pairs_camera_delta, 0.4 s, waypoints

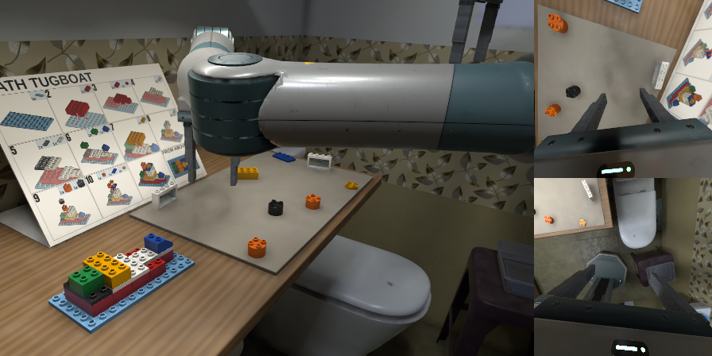R 467 -280 918, -5 93 38, 73 -23 65, 128. L -113 -2 830, -5 93 37, -99 -9 9, 77. Camera 385, 5 -93 -38

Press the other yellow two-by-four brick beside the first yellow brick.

R: position x=+0 y=+0 z=+0 rotation rx=+0.0 ry=+0.0 rz=+0.1 | L: position x=+39 y=-30 z=+106 rotation rx=+0.5 ry=-8.8 rz=-3.4 grip=-1
